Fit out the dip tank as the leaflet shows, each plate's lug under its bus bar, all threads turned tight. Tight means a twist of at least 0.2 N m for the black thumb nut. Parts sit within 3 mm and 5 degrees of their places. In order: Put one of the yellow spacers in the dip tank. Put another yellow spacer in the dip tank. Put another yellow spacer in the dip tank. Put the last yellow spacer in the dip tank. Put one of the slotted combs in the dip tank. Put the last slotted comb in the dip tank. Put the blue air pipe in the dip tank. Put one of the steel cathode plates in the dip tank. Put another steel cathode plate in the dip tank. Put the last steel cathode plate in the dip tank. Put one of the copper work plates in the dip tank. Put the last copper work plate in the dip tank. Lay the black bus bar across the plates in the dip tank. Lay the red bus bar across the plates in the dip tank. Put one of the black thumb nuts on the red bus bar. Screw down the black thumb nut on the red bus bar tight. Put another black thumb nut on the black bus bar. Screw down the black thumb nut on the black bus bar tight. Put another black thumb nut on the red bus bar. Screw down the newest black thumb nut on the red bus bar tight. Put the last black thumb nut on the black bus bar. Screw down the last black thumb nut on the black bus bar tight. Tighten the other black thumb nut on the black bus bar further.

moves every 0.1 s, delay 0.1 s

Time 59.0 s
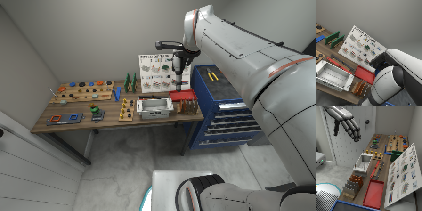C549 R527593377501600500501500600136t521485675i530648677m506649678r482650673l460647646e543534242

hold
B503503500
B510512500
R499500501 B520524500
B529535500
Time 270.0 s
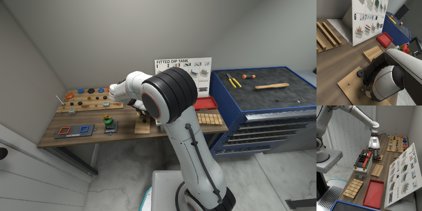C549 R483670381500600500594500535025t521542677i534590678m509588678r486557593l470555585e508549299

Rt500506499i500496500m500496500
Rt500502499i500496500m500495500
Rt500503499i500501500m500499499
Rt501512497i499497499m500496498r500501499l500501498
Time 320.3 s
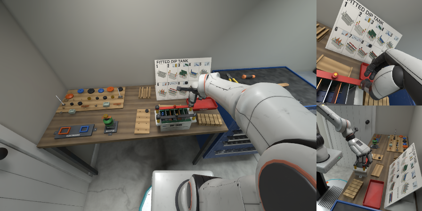C549 R555640376501600502522498597025t528546676i533592678m509593677r486557591l470556582e540533249

Rt496499500
R500500499499497500500t500504499
R500500499499491500500t502505500
R501500499500487501500
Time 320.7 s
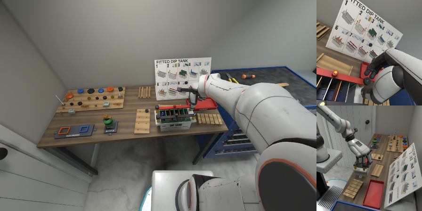C549 R555640376501600502522498598038t519535677i534594678m509595678r486557593l470556584e540532250

R502499499500485501500
R501499500500485500500
R501499500500485500500
R501500500500485501500
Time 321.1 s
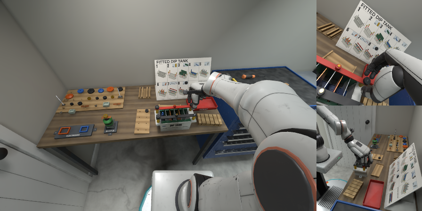C549 R555640376501600501499499600034t521539677i534594678m509595678r486557594l470556584e539532252

R501500500500486501500
R500500500500490501500
hold
hold
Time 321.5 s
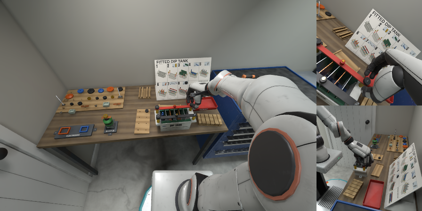C549 R555641376500600501480499598034t521539677i534594678m509595678r486557594l470556584e540532255

R501500499500500500500
hold
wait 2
Rt500504500i500497500m500497500
Rt500505500i500495500m500495500
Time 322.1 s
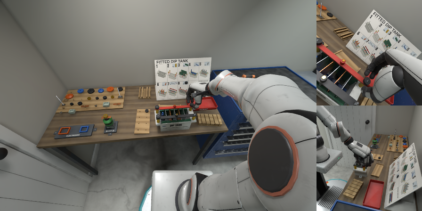C549 R555641376500600501479499598034t521539677i534594678m509595678r486557594l470556584e540532256

Rt500505500i500495500
Rt500505500i500495500m500495500
Rt500505500i500495500m500495500
Rt500505500i500495500m500495500
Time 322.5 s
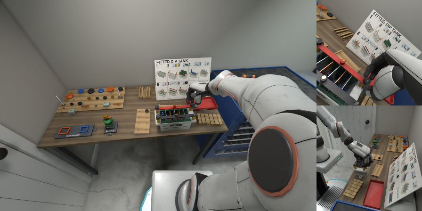C549 R555641376500600501479499598023t521544677i534588678m509589678r486557594l470556584e540532256

Rt500505500i500499500m501500500
Rt501507498i499496499m500497499r500500499
Rt502519493i498490496m500491496r500501496l501500497
Rt503529488i497484494m499485493r500500496
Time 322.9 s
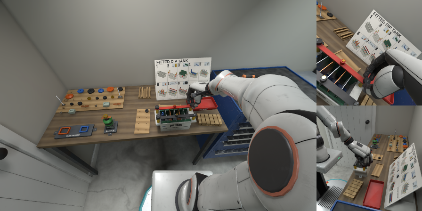C549 R555641376500600501479499598018t521548677i534586679m509587678r486557593l470556584e540532256

R500499500500502500500t503531488i497484494m499485493r500500496l501501496
R500499500500509500500i497484494m499485493r500500496l501501496
R500499499500515500500r500500496
R500498500500517499500t505530489r499501496l500501497
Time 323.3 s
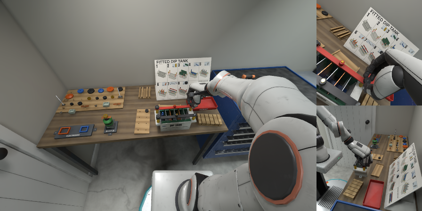C549 R555641376499600501488499599014t520549676i534584678m509586677r486557587l470557579e540532255

R500499500500516499500r499501496l500501497
R500499500501516500500
R501498500501515500500t509530488i497486495r500501496l500501497
R501499500500515500500
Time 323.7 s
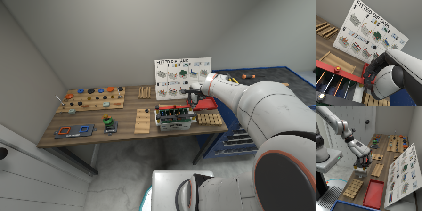C549 R555641376500600502512499599014t517549676i535583677m509586677r486558583l470558576e539532251

R501499500500516500500r500501497l500501497
R501498500500517499500t511530489m499484493r500502498
R501499500499518499500
R502499500499519500500
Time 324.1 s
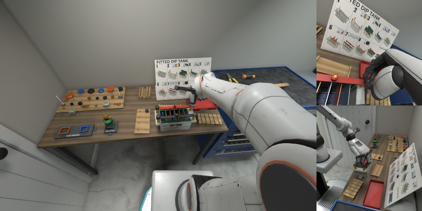C549 R554641376500600502534498594013t516550675i535581677m509588678r486560580l469559573e540532249

R502499499500520500500t514530489m499482492r499501499
R502499499500520499500
R502498499500515499500
Rt517530489i495487495m499484493
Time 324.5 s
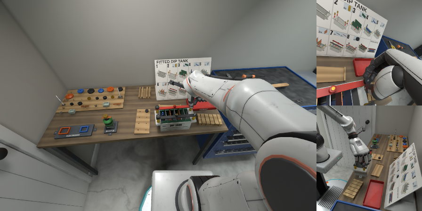C549 R555641376501600502558498581012t514550675i535582677m508586677r486561579l469559572e541532252

hold
hold
Rt513520494i497491497m500489496
R502499499t503505499i500498499m500497499
Rt500499500i501500500m500501500
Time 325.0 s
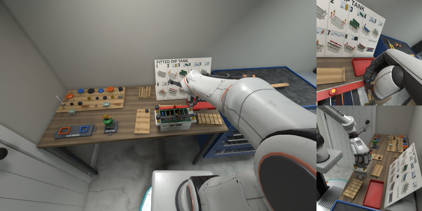C549 R555641376501600502560498580013t514550675i534583677m508586678r485561579l469559572e541532253

Ri500501500m500502500
Rt501499500i500502500m500502500
Rt501498500i500503500m500502500
Rt503492500i500507500m500507500r500499502l500499502
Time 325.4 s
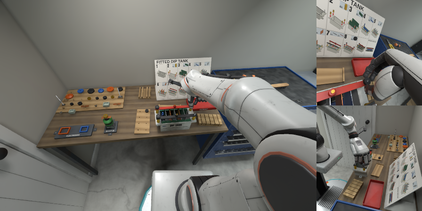C549 R555640376501600502561498579017t513548676i535585678m508588678r485561579l469559572e541532253

Rt506490500i500509500m501506500r501495505l501496504
Rt506493501i498508500m501504500r500497509l500499506
Rt505497501i499503500r500499506l501499504
R500497500r500500504l500501505
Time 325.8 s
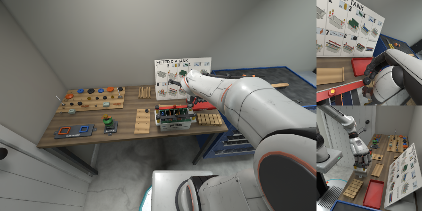C549 R555640376501600502561498579035t519538676i534595678m509594678r486557586l469557577e541532253

R500489500i500499500r500500503l501498506
R499479500r500500503
R496472501500498501500r500500503
R490472503499494501500r500500503l501500501
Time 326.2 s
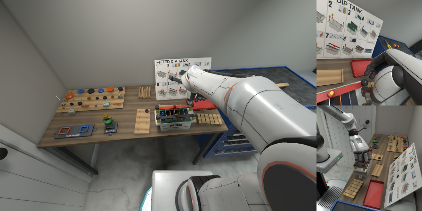C549 R554634376501600502561498579034t521538677i534594678m509594678r486557590l469555584e541532251

R481482506499488500500r500500503l501500501
R469491510500481500500
R457498513500474501500
R447501514499469501500
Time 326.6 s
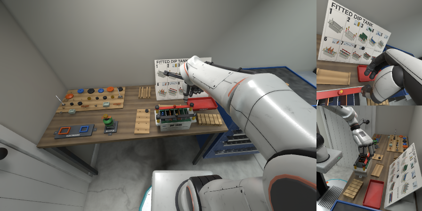C549 R544628380501600501542499591034t521538677i534594678m509594678r486557593l470555585e542533249

R441504514500467501500
R438506513500467502500
R438509510500468502500
R439512508500470502500
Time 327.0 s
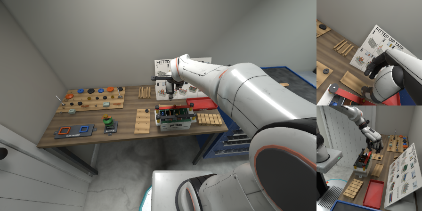C549 R518630386502600499494501600034t521538677i534594678m509594678r486557593l470555585e541532256

R438517505500472503500
R443524504501474503500
R451535502501478503500
R464544501500484502500
